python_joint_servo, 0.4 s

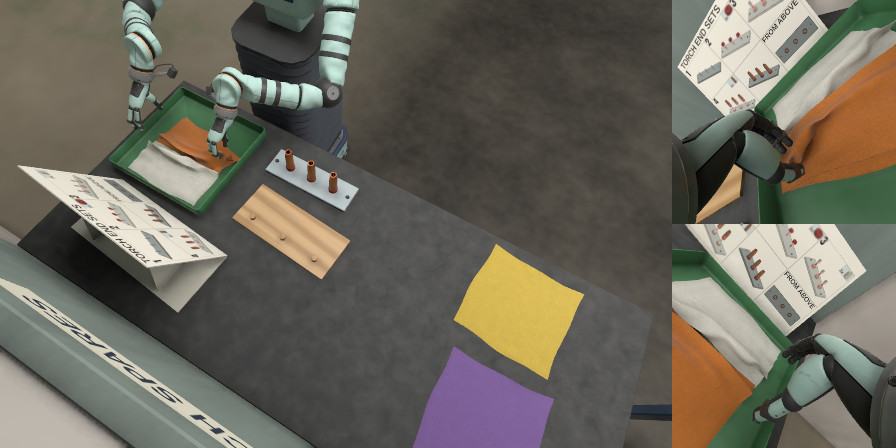R joints 59 31 -40 91 64 -106 86, 586 -112 107, -2 0 -100, 100 -4 -2, 75, tips 13 -4 104, 18 83 105, 3 83 105. L joints 44 23 -36 98 45 -107 87, 549 97 45, 5 0 -100, -100 -9 -4, 25, tips 13 -18 105, 18 -56 105, 4 -55 106. Torso joints 278. Base. Camera 1015 725 1028, -38 -19 -91, -48 88 2
right.servo_j([1.026, 0.548, -0.695, 1.590, 1.121, -1.854, 1.500])
right.gripper.move(0.075)
right.move_thumb(0.013, -0.004, 0.104)
right.move_index(0.018, 0.083, 0.105)
right.move_middle(0.003, 0.083, 0.105)
left.servo_j([0.776, 0.401, -0.631, 1.707, 0.793, -1.862, 1.515])
left.gripper.move(0.025)
left.move_thumb(0.013, -0.018, 0.105)
left.move_index(0.018, -0.056, 0.105)
left.move_middle(0.004, -0.055, 0.106)
torso.move(0.278)
base.move(0.000, 0.000, 0.000)

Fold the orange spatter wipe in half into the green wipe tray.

right.servo_j([1.060, 0.559, -0.671, 1.612, 1.171, -1.915, 1.525])
left.servo_j([0.744, 0.384, -0.643, 1.748, 0.740, -1.903, 1.582])
left.gripper.move(0.011)
left.move_thumb(0.013, -0.025, 0.105)
left.move_index(0.018, -0.049, 0.105)
left.move_middle(0.004, -0.048, 0.106)
